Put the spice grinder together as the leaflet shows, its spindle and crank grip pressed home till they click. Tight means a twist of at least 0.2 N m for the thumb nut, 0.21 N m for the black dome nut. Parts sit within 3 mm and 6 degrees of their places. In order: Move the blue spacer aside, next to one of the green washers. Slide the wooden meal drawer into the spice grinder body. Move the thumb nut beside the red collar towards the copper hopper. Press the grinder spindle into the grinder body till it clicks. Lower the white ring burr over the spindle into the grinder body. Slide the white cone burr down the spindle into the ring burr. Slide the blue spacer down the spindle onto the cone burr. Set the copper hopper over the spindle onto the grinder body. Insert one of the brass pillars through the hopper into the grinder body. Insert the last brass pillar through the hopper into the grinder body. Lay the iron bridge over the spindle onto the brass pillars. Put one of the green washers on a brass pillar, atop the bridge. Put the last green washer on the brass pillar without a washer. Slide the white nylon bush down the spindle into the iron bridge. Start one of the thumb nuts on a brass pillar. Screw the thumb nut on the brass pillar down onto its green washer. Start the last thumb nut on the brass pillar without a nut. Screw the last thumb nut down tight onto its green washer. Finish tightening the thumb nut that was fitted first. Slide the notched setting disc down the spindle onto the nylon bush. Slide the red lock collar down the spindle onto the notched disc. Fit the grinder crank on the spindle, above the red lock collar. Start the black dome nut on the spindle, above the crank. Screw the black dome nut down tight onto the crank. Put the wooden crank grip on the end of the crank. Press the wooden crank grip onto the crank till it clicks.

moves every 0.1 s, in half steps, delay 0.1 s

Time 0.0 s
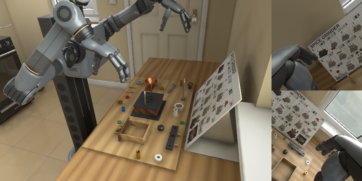C531 R472570399501600499594499467096t517487622i529606624m506607625r482607621e385586407 L539559479500600501406500534096t517513622i529394623m506393625r482393621e509544571

hold
B496500494
B486500479
R496498501 B475501460
R486496500 L486494497 B467502445
B464502441
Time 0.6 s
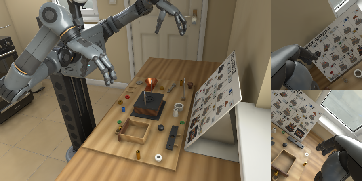C531 R456570397500600499591500460096t517487622i529606623m506607625r482607621e373586410 L529560472500600501409499541096t517513622i529394623m506393625r482393621e505544567

L492496499 B467502449
B476501465
L514504506 B489500486
R516502501 L517506503
hold
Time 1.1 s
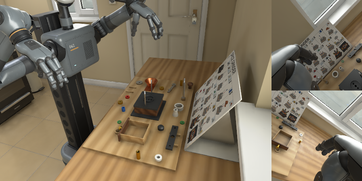C531 R423570397501600499585499448096t517487622i529606623m506607625r482607621e340586422 L506558461501600500415500553096t517513622i529394623m506393625r482393621e496544556

hold
hold
hold
hold
hold
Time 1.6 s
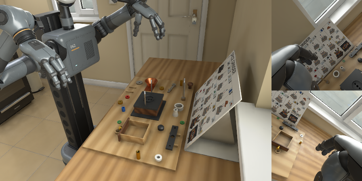C531 R424570397501600499585499448096t517487622i529606623m506607625r482607621e341586422 L506558461501600500415500553096t517513622i529394623m506393625r482393621e496544557

hold
hold
hold
Lr500501500
Lr502518501
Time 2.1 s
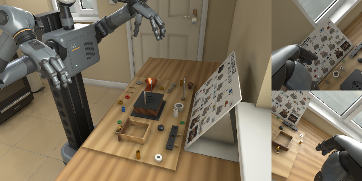C531 R424570397501600499585499448096t517487622i529606623m506607625r482607621e341586422 L506559461500600501415500553096t517513622i529394623m506393625r482393621e496544557

Lr504547491
Lr505562462
Lr503544447
hold
hold
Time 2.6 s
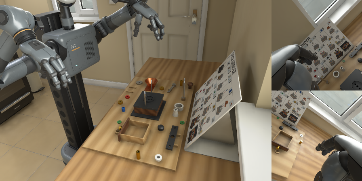C531 R424570397500600499585499448096t517487622i529606623m506607625r482607621e341586422 L506559461500600501415500553096t517513622i529394623m506393625r487460577e496544556

Lr500500495
Lr500500498
L499500499499500501500
L494504494496500504500
L487508487493498507500
L480512480489498511500e503506500
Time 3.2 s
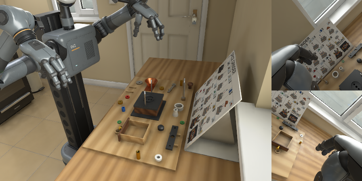C531 R424570397500600499585499448096t517487622i529606623m506607625r482607621e341586422 L506559460498600498415499553096t517513622i529394623m506393625r487460567e497545556

L472516475483498517500e504508501
L463520469478496523500e507512501
L456522465476494530500e508516500
L447520459473492536500e508518500
L439520457471490544500e510524499
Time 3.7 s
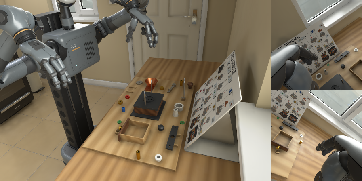C531 R424570397500600499585499448096t517487622i529606623m506607625r482607621e341586422 L497564452482597483414493551096t517513622i529394623m506393625r487460567e498547556

L430518457471488553500e510526501
L425512459471484561500e511528500
L421506461472480568500e511530500
L419498465474478578500e513532504
L421490469478474588500e513534504
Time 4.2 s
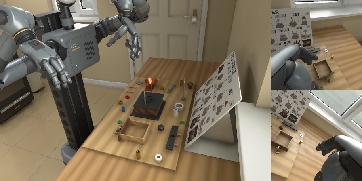C531 R424570397500600499585499448096t517487622i529606623m506607625r482607621e341586422 L474566439439564452421457544096t517513622i529394623m506393625r487460567e501555556

L426484472485472598500e511538500
L436478476491470606500e511540503
L449472481497468615500e511542506
L463470483505466620500e511544508
L480474486511466626500e510546507
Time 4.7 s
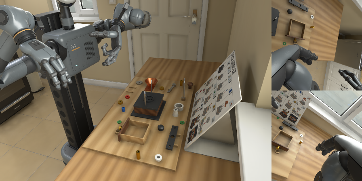C531 R424570397500600499585499448096t517487622i529606623m506607625r482607621e341586422 L456558431431491428478408533096t517513622i529394623m506393625r487460567e504565557

L497478489518466633500e510550510
L523470494521468641500e507550510
L555442504512474633500e507540521
L588412516502478612500e510530530
L605404525495478596500e509528528
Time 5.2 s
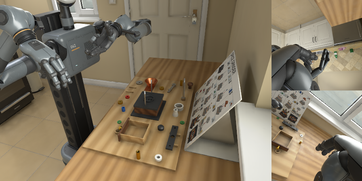C531 R424570397500600499585499448096t517487622i529606623m506607625r482607621e341586422 L462548429489455412569432526096t517513622i529394623m506393625r487460567e505574560

L601418521498478596500e507524518
L584448509508478603500e503512508
L565486500516478609500
L548518497525478609500e501508496
L534546500532478604500e501504496
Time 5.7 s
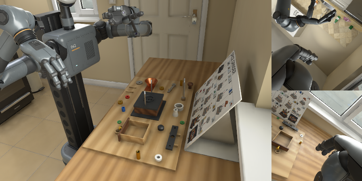C531 R424570397500600499585499448096t517487622i529606623m506607625r482607621e341586422 L489533432548485413587519545096t517513622i529394623m506393625r487460567e507577564

L520568506537480596500e500502497
L503582511542480589500e500504494
L486590517546482582500e501500496
L472594526547484572500e500498497
L463592534547484563500e500498500
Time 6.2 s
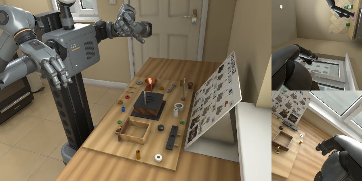C531 R424570397500600499585499448096t517487622i529606623m506607625r482607621e341586422 L491556435544558432542553573096t517513622i529394623m506393625r487460567e506578563

L456586541547484555500e500498497
L454578547548486548500e500498494
L451568550546488539500
L455562551543490531500
L459550550538492527500
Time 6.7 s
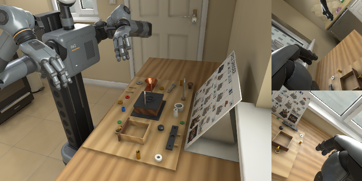C531 R424570397500600499585499448096t517487622i529606623m506607625r482607621e341586422 L478579448516594469511529595096t517513622i529394623m506393625r487460567e506578562

L464540548533494521500
L471532541530496515500
L476524533526496511500
L482516524517498508500
L489512517510498504500
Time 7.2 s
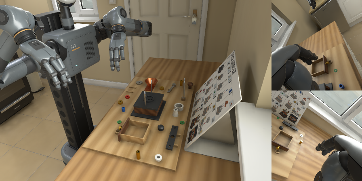C531 R424570397500600499585499448096t517487622i529606623m506607625r482607621e341586422 L469589460501600496503503600096t517513622i529394623m506393625r487460567e506577562

L496506510506498503500
hold
hold
hold
hold
Rr501492501
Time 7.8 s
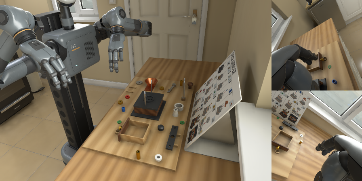C531 R424570397500600499585499448096t517487622i529606623m506607625r482607621e341586422 L468590462500600500503500600096t517513622i529394623m506393625r487460567e506577562

Rr503463497
Rr505438472
Rr504447451
Rr501473456
Rr500494476
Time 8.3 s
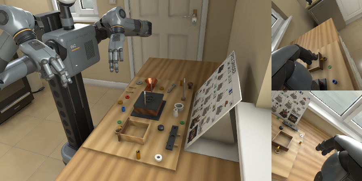C531 R424570397500600499585499448096t517487622i529606623m506607625r487540578e341586422 L468590462500600500503500600096t517513622i529394623m506393625r487460567e506577562

Rr500498492
Rr500500495
R507508507500494500500t500505502i499495501m500494500r500501496 Lt500495501i499505501m500506500
R519526521500486500500t500511502i499489501m500489500 Lt500489502i499511501m500511500
R533544535500476500500t500511502i499489501m500488500 Lt500486502i499511501m500512500
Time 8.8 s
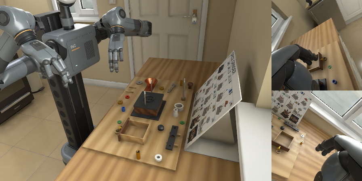C531 R426572399500600499588499452092t517492623i528600625m506601625r487540567e341587422 L468590462500600500503500600093t517509623i528400625m506399625r487460567e506577562

R546560548500466500500t500510500i499488500m500488500 Lt500489501i499512500m500512500
R553570555500462500500t500510500i499489500m500488500 Li499512500m500512500
R554574556500460500500t500510500i499489500m500488500 Li499511500m500512500
R554574559501460499500t500511500i499489500m500488500 Lt500497498i499511500m500512500
R554572559501460499500t500510500i499489500m500488500 Lt500492499i499510500m500511500
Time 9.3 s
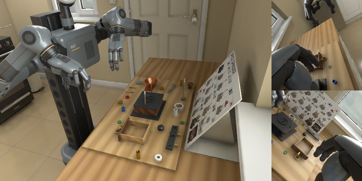C531 R440591413500600499599500484056t517509624i527582625m506582625r487540567e343594422 L468590462500600500503500600062t517497624i527419625m506418625r487460567e506577562

R554572556501460499500t500509500i499488500m500488500 Lt500490500i500505500m500505500
R556572558501460499500t500509500i499495500m500495500e518504493 Lt500488500i500504500m500504500
R556574558500460500500t500509500i499495500m500495500e521500490 Lt500497500i500503500
R554572556499458499500t500502499i500496499m500497499 Lt500487498i499509498m500509498r500500498e500508497
R554572556500458497500t501513497i499490498m500490498r500500498 Lt500498500i500500499m500501500r500500499
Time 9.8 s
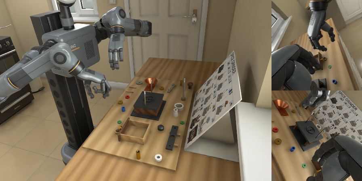C531 R453608427499600499598501518033t517521624i526571625m506571625r487540567e347595420 L468590462500600500503500600042t517485624i526426625m506426625r487460567e506577562

R556574558501460499500t500503500i500499500m500499500r500501500 Lt500495500i500501500m500501500
R556574558501460499500t500508499i500498500m500498500r500500499 Lt500501501i500496501m500496501r500500501
R556572558500460497500t499497501i500504501m500503501r500500501
R550564552500464497500
R540552542499470499500 Li500499500
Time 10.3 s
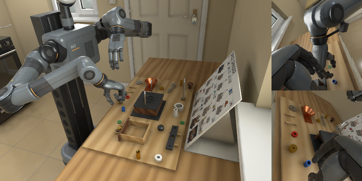C531 R468628442500600499585500553023t517527623i525567624m506567624r487540566e361603418 L468590462500600500503500600037t517480624i526427625m506426625r487460567e506578562

R527534527500480500500m500501500
R511514511
hold
hold
hold
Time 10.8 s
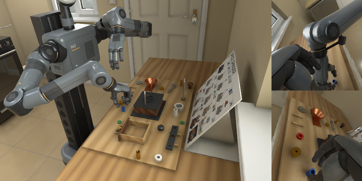C531 R472634446500600499578500563027t517525623i525569625m506569624r487540567e369608418 L468590462500600500503500600038t517481624i526426625m506426625r487460567e506578562

R501514496
R503528494500500497500
R501530496
R499522499
R500512500
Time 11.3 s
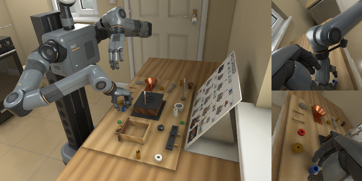C531 R473639445501600499578499563027t517525623i525569625m506569624r487540567e368609419 L468590462500600500503500600038t517481624i526426625m506426625r487460567e506578562

hold
hold
hold
Rt500505500i500495500m500495500
hold
Rt500505500i499494500m500495500
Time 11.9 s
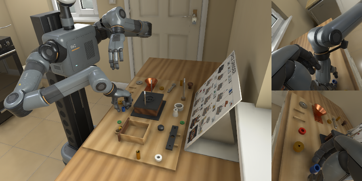C531 R473640446502600499578499563020t517528623i525565625m506565624r487540567e368610419 L468590462500600500503500600038t517481624i526426625m506426625r487460567e506578562

Rt500504500i499494500m500495500
Rt500504500i499494500m500495500
Rt500504500i499494500m500495500
Rt500499500i499494500m500495500
Rt500503499i500498499m500499499
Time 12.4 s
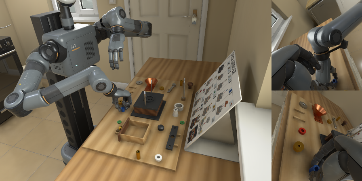C531 R473640446502600499578499563011t516531624i524558626m506559625r487540567e368610419 L468590462500600500503500600038t517481624i526426625m506426625r487460567e506578562

Rt501508497i500497498m500499498r500500498
Rt502513496i500497498m500498498r500500497
R497490497
R493470493t501509498i500494498m500496499r500500497
R477466475r500500497
